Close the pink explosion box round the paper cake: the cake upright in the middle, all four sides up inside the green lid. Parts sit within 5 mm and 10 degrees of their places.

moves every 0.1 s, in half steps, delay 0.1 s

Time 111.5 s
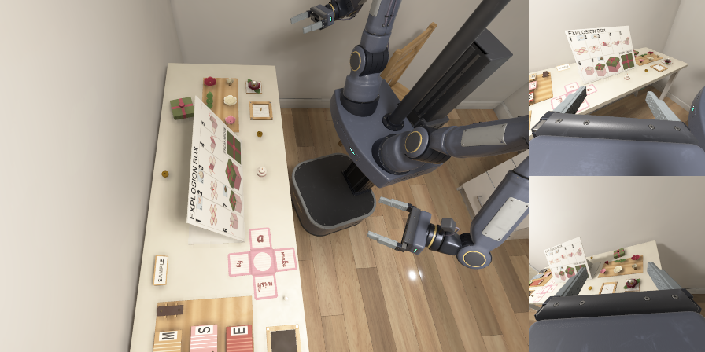C563 R544661498409522464471531591110e605580480 L590668307416530545549507587110e652588325

hold
B502502500
B506509500
B512518500
L500502494 B518527500
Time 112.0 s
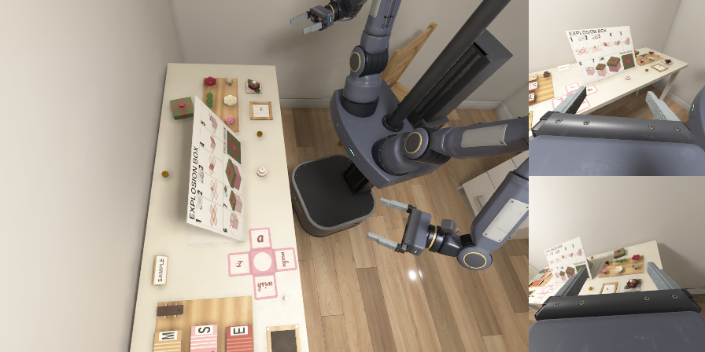C563 R544661496409522463471531590110e604580479 L589668305416530545549507587110e652588324

R499498493 B523534500
B527541500
B531547500
B535552500
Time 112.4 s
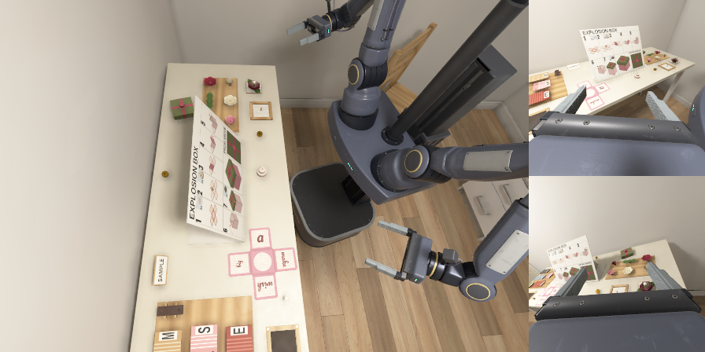C563 R539661477410522463471531591110e600580462 L584668286416530545549507587110e647588307

B537554500
B538556500
B537556500
B536554500
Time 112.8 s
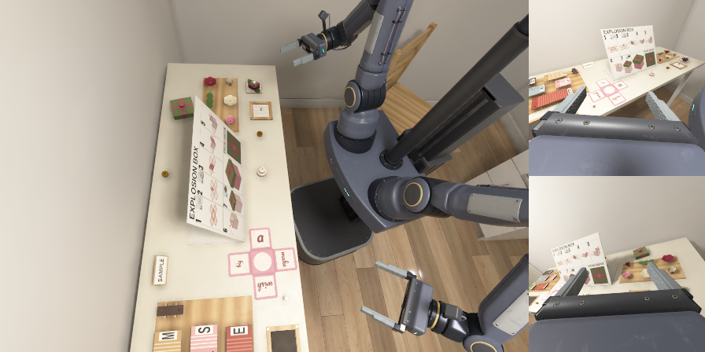C563 R531661449410522464471531591110e592580435 L577669258416530545549507587110e640588280

B535552500
B532547500
B529543500
B523535500
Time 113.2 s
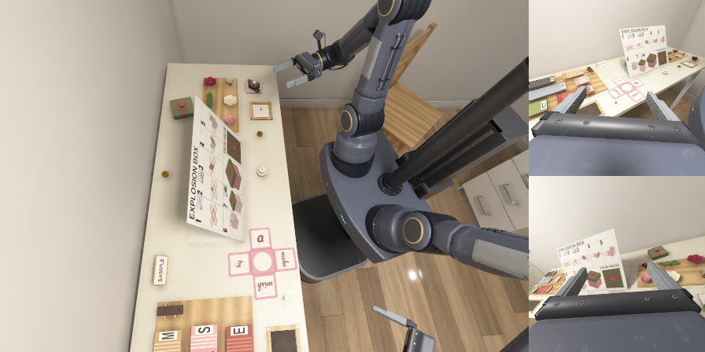C563 R524661424409522464471531591110e586580409 L570669233416530545549507587110e633588254

B518527500
B513519500
B507510500
hold
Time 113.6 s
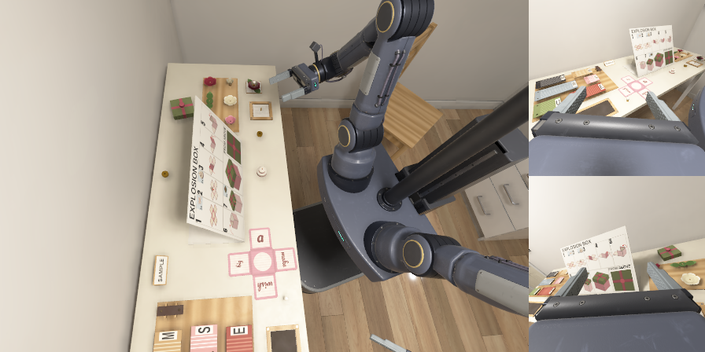C563 R521660411409522464471531591110e582580395 L566669220416530545549507587110e629588240

hold
hold
hold
hold
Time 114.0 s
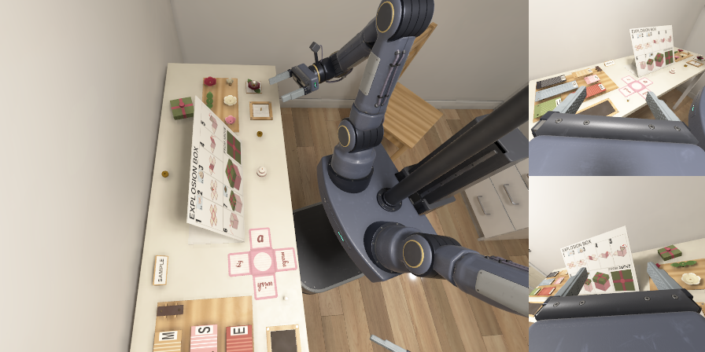C563 R521661411409522464471531591110e581580394 L567668220416530545549507587110e629588239

R488502489506494498500 L477504507496506498500
R472506476512488495500 L452508515495514497500
R456510461518482493500 L424512522490520495500
R449512452523478491500 L410516527486524493500
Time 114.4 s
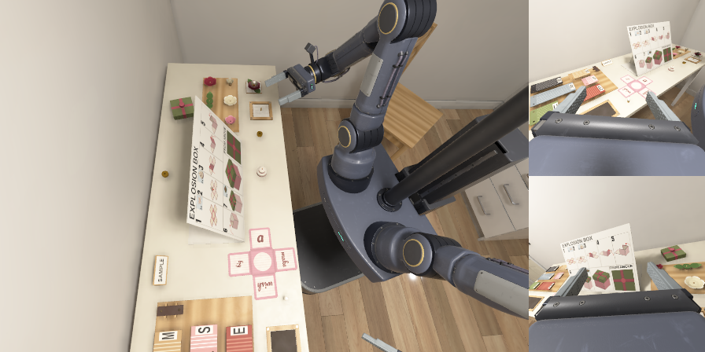C563 R517662408412526460466526590110e582580393 L560670222420533550555508583110e628589237

R445514444525476489500 L405518533486526493500
R444516437525476489472 L405520539486526493460
R445518426526476491500 L408520546486526493460
R449518418523478491500 L415520551488524495460
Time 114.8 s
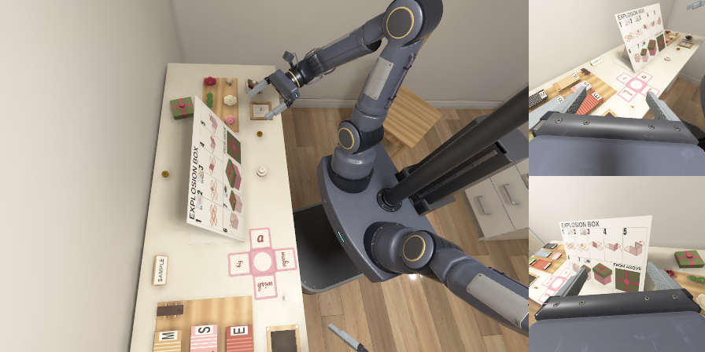C563 R504665395423541451452513587110e585580391 L539674230433542561571513569110e621593231

R453518411522480492500 L417522557488524495500
R456520408519482492500 L420522563488524495500
R461520407518482493500 L424524568486524493460
R462520406518482493500 L427526572486524493460
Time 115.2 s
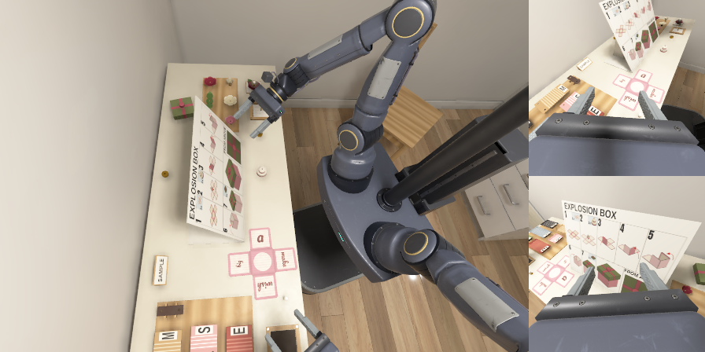C563 R494669375434554448440503580082e585580394 L521679242447551568583515553073e609598225

R472524405519482492500 L437526574486526493460
R481528403519480492500 L443526578486526493460
R491528416518482493500 L453526571486524493460
R500524426516486494500 L462524564489522493460
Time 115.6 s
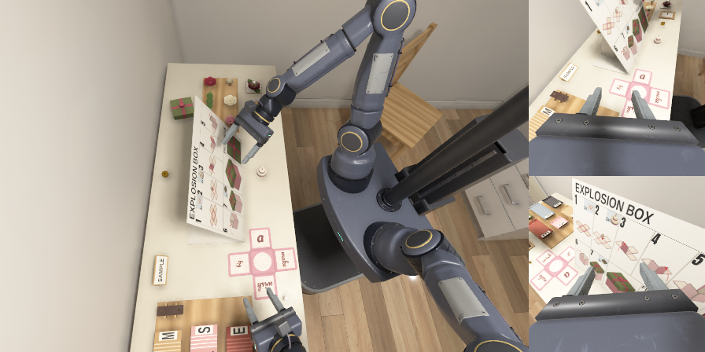C563 R488675354445565447429496570082e577584403 L507685258464560571593515535048e593603225

R506522432515486496500 L470522557490522495460
R509522437513488497500 L475520550490520495500
R512524443512488495500 L479518544489518496500
R516524442512488495500 L482516544489518496500
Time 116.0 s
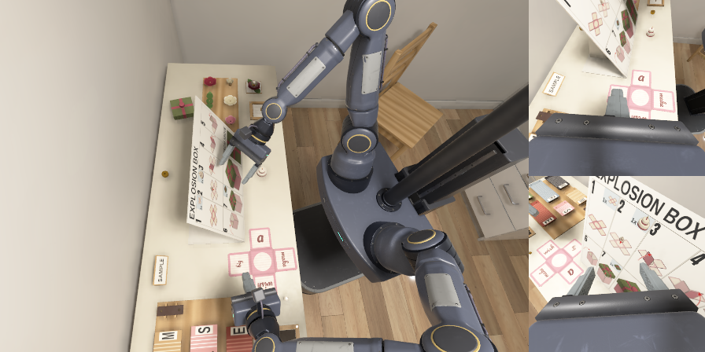C563 R489680340452572450422492562082e567587404 L500690270478567571597512519000e580607230

R518526440513486494500 L481518542490520495500
R521528438515484493500 L476520539490522495500
R524530432518484493500 L471520537489524493500
R532534433522480492500 L463522534486526493500
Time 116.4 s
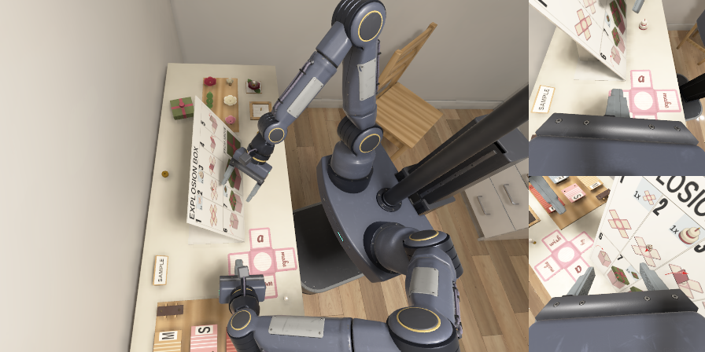C563 R492687327461579453415490552082e558586394 L495695279492573568600509502000e569611236

R539538435523476491500e471502422 L455526530484530493500
R543540443523476491500e473506428 L455540528484530493500
R545538454523476491500e480506433 L462552520486528493500
R547534460525476489500e484508435 L478554511490520495500
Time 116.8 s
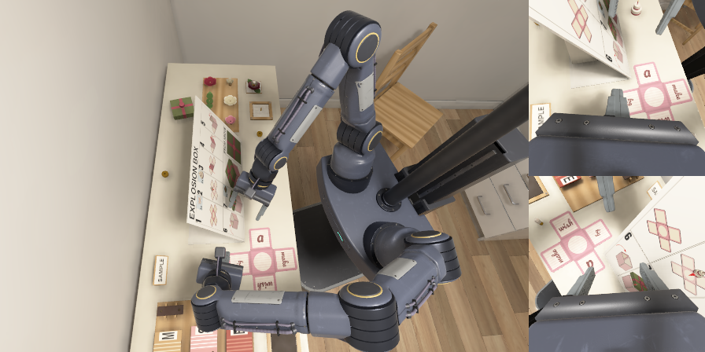C563 R500695314474589462407488535082e553586378 L485702285510580559598503480000e554622247

R542532467525476489500e485510439 L494546502496510498500
R536526472525476492500e483514446 L503526500498504501500
R532522478525476492500e483516452
R528522484525476489500e482518455
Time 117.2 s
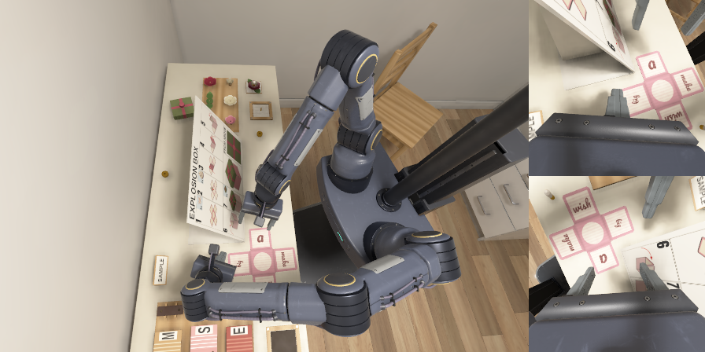C563 R508702307486596477402490516082e550588365 L483711286516582555596500472000e547632252

R525522489524476488500e482520455 L502498499
R522534492525476489500e477526448
R517546496523476491500
R510548499518482493500
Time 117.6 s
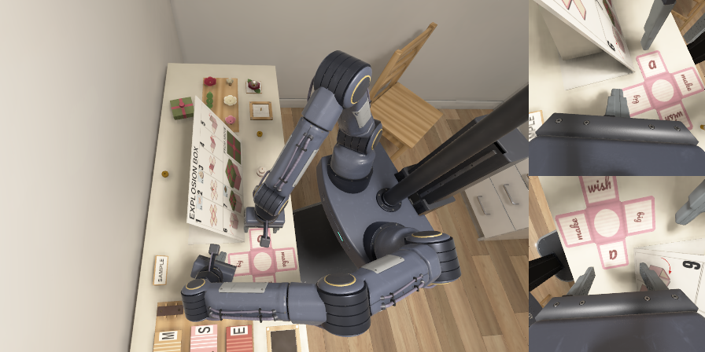C563 R513709305497600494400497497082e546592354 L483711286516582555596500472000e547632252

R506544500510490497500
R504526502
R503508503
R501500502500500500500
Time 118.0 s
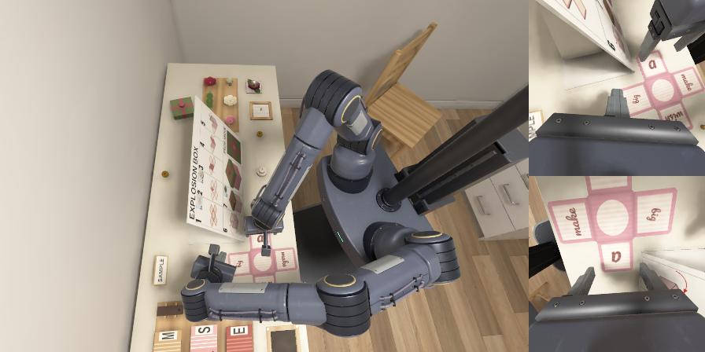C563 R514716305500600500401500490082e542597347 L483711286516582555596500472000e547632252

hold
hold
R501498502
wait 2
L504498502
R503498503 L504496502
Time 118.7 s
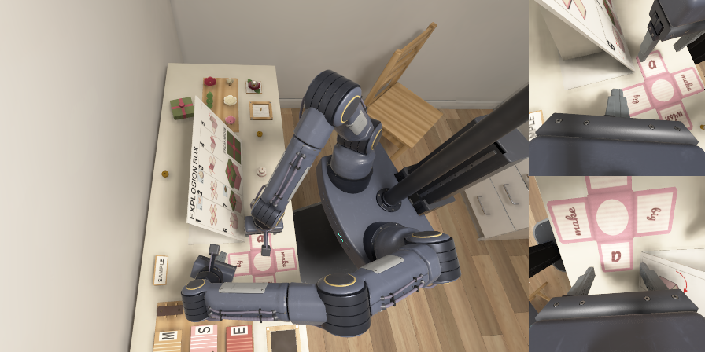C563 R513717305500600500401500490082e542597347 L483711286516582555596500472000e547632252

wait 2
R503498500
hold
R503508500
R501526502
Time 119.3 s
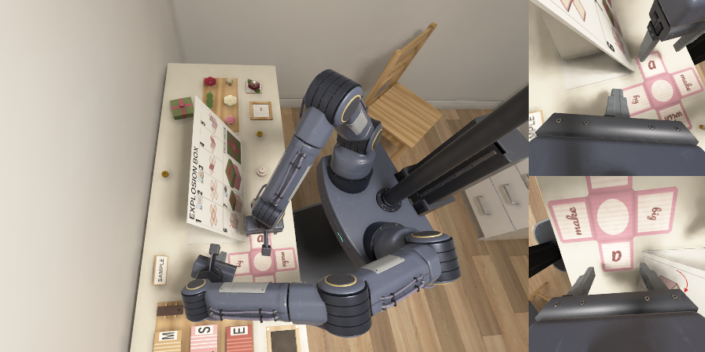C563 R514716305500600500401500490082e542597347 L484710286516582555596500472000e547632252

R501542502
R502548499
R502540499
R501526502
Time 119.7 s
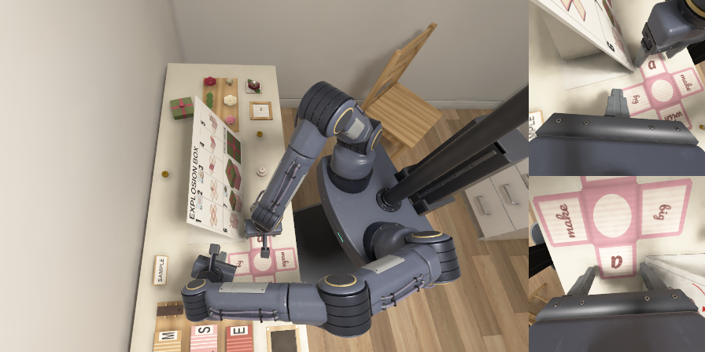C563 R514726305500600500401500490082e539601343 L484710286516582555596500472000e547632252

R501510502
R501504502
hold
hold
R503500500500498500496
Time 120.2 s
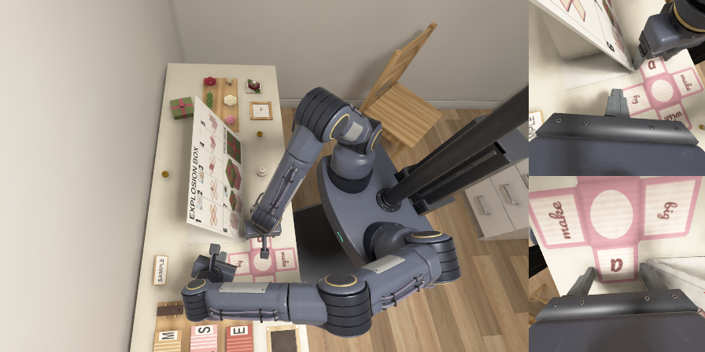C563 R514728305500600500401500490082e538604341 L484710286516582555596500472000e547632252

hold
hold
hold
R501500502500500500496
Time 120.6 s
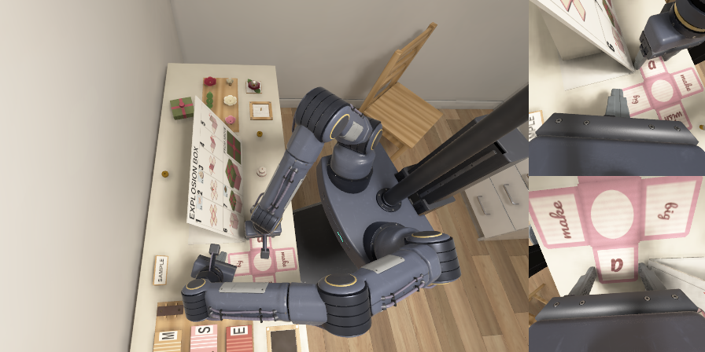C563 R514728305500600500401500489078e538603341 L484710286516582555596500472000e547632252

hold
R501500502498500501496
hold
R501500502503500500500
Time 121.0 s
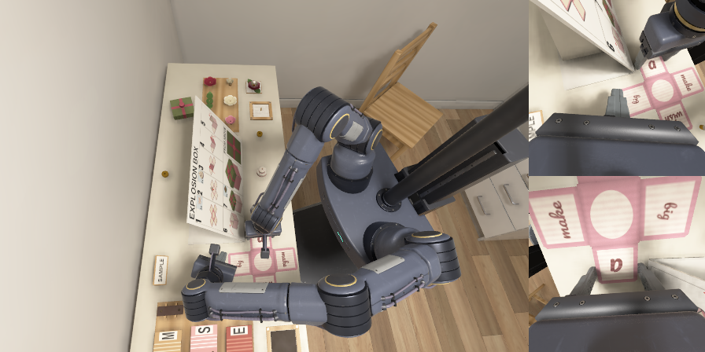C563 R514728305500600500401500489075e538603341 L484710286516582555596500472000e547632252

R501500502511500501500
R502500499520500502500
R502498499525500502500
hold
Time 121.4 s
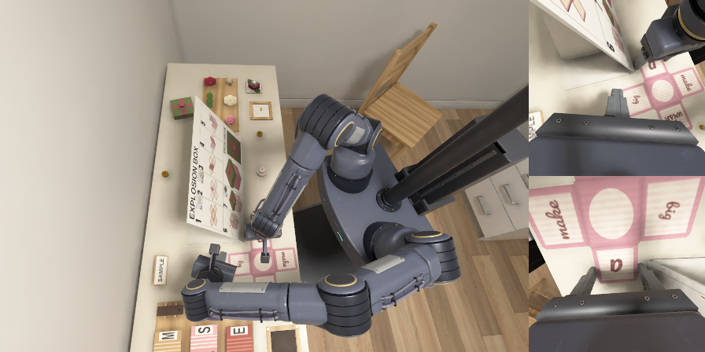C563 R514728305499600510401500489075e540604337 L484710286516582555596500472000e547632252

R501500502497500500500
R501502504480500498500
R503502503469502497500
R503500503463500497500
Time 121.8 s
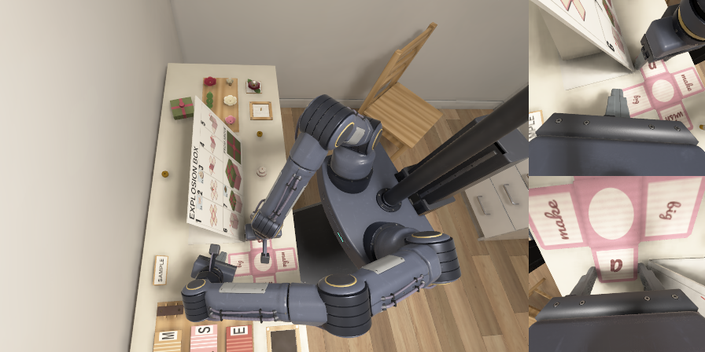C563 R514728305500600505401500489075e540604337 L484710286516582555596500472000e547632252

R501498502462500495500
R501498502462500495500
R503498503463500497500
R501500504468500496500
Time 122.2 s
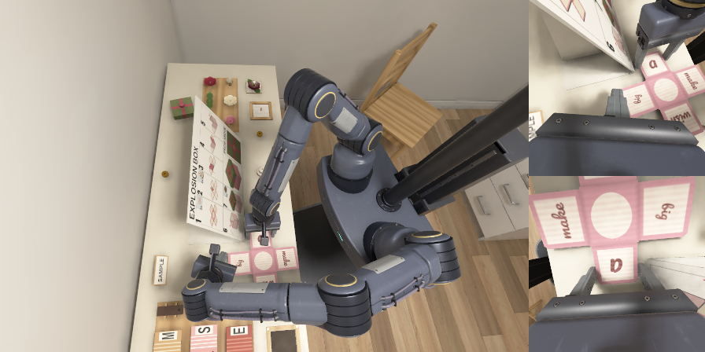C563 R514727305502597477401500489075e532603353 L484710286516582555596500472000e547632252

R501500504473500496500
R500498503
R501492502500500500500
R503482500511500501500
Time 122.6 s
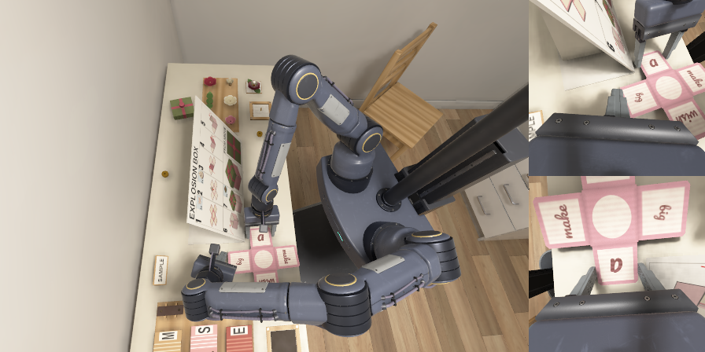C563 R514727305504593463401500489075e526606367 L484710286516582555596500472000e547632251

R502472499520500502500e531472463
R503470500523502502500
R505472503521504503500
R507478505515506503500
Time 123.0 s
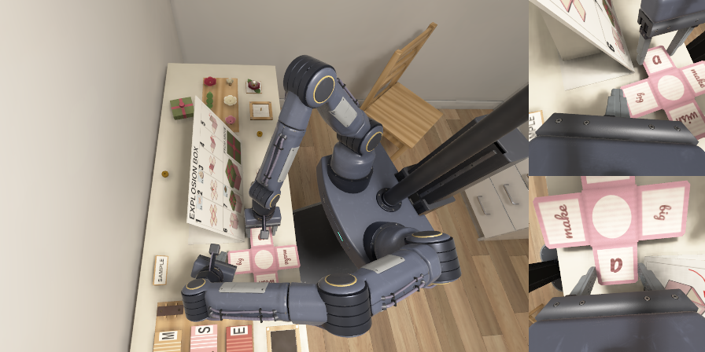C563 R514721305503597476401500490075e532601361 L484710286516582555596500472000e547632252

R510486505511508501500
R511494507506508500500 L501508502
R508498506 L501526502
R504498505500504500500 L503546500
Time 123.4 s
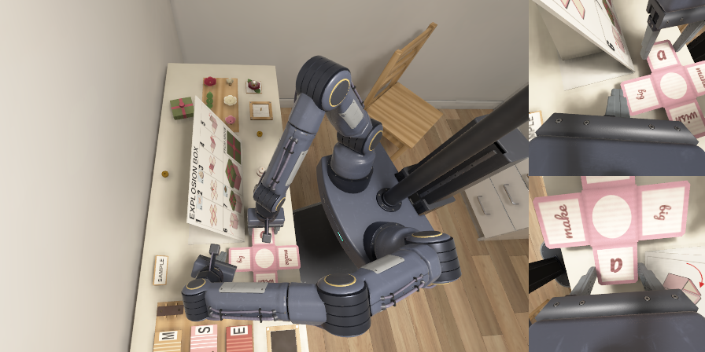C563 R516719306501598483400500495075e538597356 L484712286516582555596500472000e547632252

R504498502 L502556499499498498500
L502554499
L502544499
L503528500
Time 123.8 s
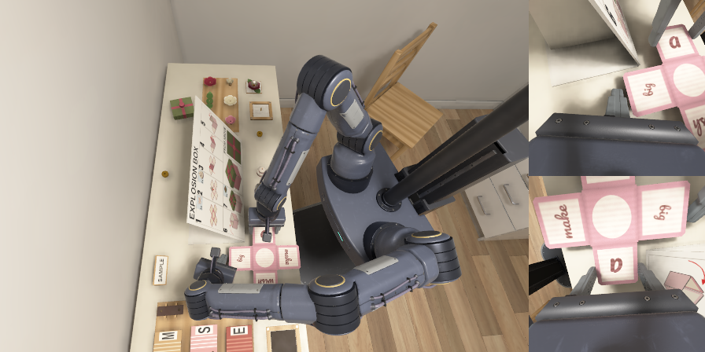C563 R516719307501598483400500497075e538596356 L484723286516582555596499473000e544639252

hold
L501500502
hold
hold
R500500500503500500500 L508498501
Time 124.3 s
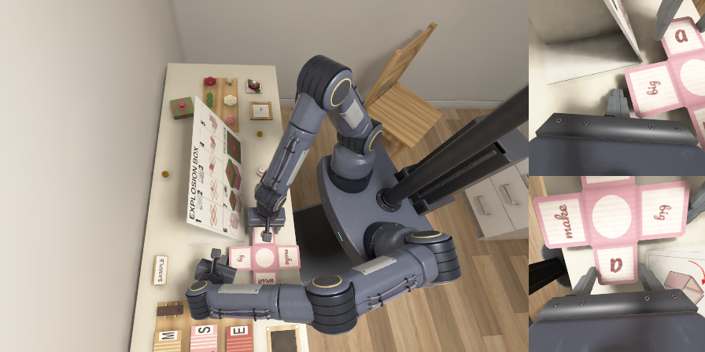C563 R516719307501598482400500497075e538596356 L484726286516582555596499473000e544641252

R498502501507498499500 L516498500
R501508502506498500500 L513498500
R501516502504500502500 L508498501501500502500
R500526500504502502500
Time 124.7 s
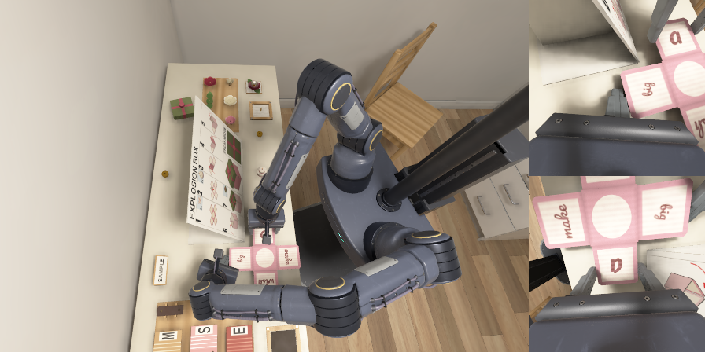C563 R516720307501599486400500495075e538597354 L485726286516582555596500473000e545639251

R499530498506502500500
R500530500506502500500 L506496500
R501522502 L508490501
R501512502501500502496 L511480501
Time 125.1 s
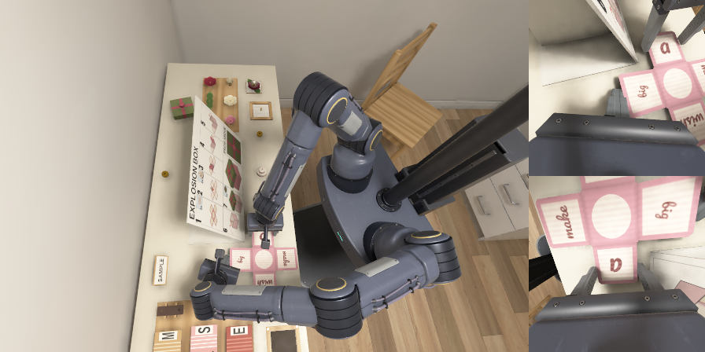C563 R516726307501599490400500496072e537600348 L486725286516582556596500473000e545638250

R503506500501500502496 L514474501
R503502500
L504494502
hold
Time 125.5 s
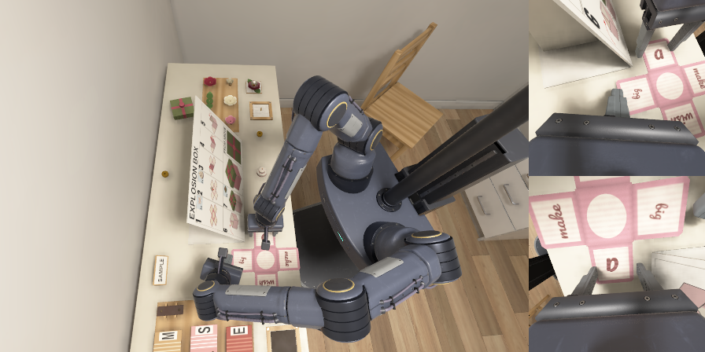C563 R516728307500600491400500496068e537601346 L488722286515582555596500473000e547634249

R500498500
hold
hold
L503498500
hold
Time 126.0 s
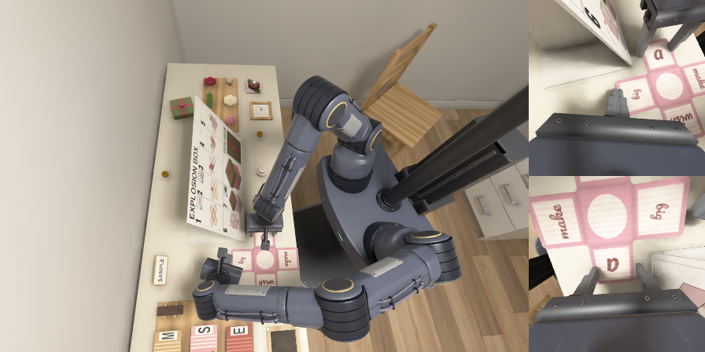C563 R516728307500600491400500496067e537601346 L488722286516582556596500473000e547634249

R501496502 L497502500
R501490502 L483514499
R503482500503500500517 L476510499
R503476500507500499500 L483478501
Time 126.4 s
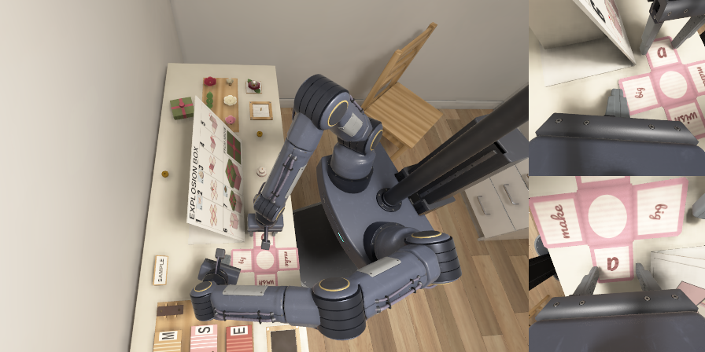C563 R516726307500600491400500496068e537601347 L486724286516582556596500473000e546636250

R501474502511500501500 L496452501
R501476502513500500500 L500450500
R501482502510500499500 L503468500
L501484502
